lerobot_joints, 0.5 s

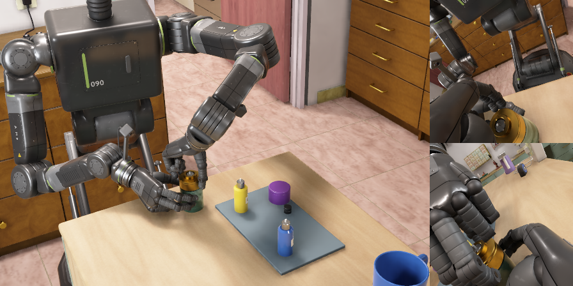R joints 27 8 -36 111 -164 45 -101, 510 93 40, 16 92 -35, 99 -17 0, 48, tips 15 12 124, 24 75 125, 6 75 124, -10 43 56, -22 42 51. L joints 110 21 -107 66 138 -95 -110, 505 96 81, 0 1 -100, 88 47 1, 63, tips 15 -7 124, 24 -84 125, 6 -85 125, -10 -40 61, -22 -40 55. Torso joints 178. Camera 1627 -186 841, -83 26 -50, 32 95 -4
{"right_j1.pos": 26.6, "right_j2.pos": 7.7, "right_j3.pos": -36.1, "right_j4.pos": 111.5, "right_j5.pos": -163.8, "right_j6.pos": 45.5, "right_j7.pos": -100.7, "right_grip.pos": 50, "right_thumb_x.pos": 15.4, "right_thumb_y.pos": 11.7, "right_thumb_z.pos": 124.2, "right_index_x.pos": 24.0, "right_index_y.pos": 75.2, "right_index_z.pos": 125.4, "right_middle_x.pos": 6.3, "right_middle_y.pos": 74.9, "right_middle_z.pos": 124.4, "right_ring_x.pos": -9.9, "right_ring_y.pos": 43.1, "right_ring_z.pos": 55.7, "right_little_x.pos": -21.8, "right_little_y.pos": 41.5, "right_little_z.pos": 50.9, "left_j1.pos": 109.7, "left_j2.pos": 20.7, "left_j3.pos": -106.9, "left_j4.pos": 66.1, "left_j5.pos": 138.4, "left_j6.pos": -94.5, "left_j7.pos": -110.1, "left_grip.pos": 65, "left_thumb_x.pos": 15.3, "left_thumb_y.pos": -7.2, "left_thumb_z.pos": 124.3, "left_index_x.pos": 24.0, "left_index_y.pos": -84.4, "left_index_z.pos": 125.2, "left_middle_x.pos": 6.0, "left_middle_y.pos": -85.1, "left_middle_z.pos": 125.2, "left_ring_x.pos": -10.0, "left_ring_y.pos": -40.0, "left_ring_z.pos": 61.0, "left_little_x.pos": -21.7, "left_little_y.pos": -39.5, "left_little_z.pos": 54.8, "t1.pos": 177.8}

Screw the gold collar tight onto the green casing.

{"right_j1.pos": 26.6, "right_j2.pos": 7.7, "right_j3.pos": -36.1, "right_j4.pos": 111.4, "right_j5.pos": -163.7, "right_j6.pos": 45.3, "right_j7.pos": -100.7, "right_grip.pos": 35, "right_thumb_x.pos": 18.0, "right_thumb_y.pos": 24.3, "right_thumb_z.pos": 123.0, "right_index_x.pos": 22.7, "right_index_y.pos": 70.0, "right_index_z.pos": 124.8, "right_middle_x.pos": 6.4, "right_middle_y.pos": 69.6, "right_middle_z.pos": 124.0, "right_ring_x.pos": -10.0, "right_ring_y.pos": 43.3, "right_ring_z.pos": 55.6, "right_little_x.pos": -21.2, "right_little_y.pos": 41.0, "right_little_z.pos": 51.3, "left_j1.pos": 120.7, "left_j2.pos": 38.3, "left_j3.pos": -118.4, "left_j4.pos": 94.9, "left_j5.pos": 134.3, "left_j6.pos": -47.1, "left_j7.pos": -50.8, "left_grip.pos": 64, "left_thumb_x.pos": 14.6, "left_thumb_y.pos": -8.0, "left_thumb_z.pos": 124.3, "left_index_x.pos": 24.0, "left_index_y.pos": -84.0, "left_index_z.pos": 125.2, "left_middle_x.pos": 6.0, "left_middle_y.pos": -85.4, "left_middle_z.pos": 125.2, "left_ring_x.pos": -9.9, "left_ring_y.pos": -40.4, "left_ring_z.pos": 66.2, "left_little_x.pos": -20.5, "left_little_y.pos": -38.3, "left_little_z.pos": 58.9, "t1.pos": 178.4}
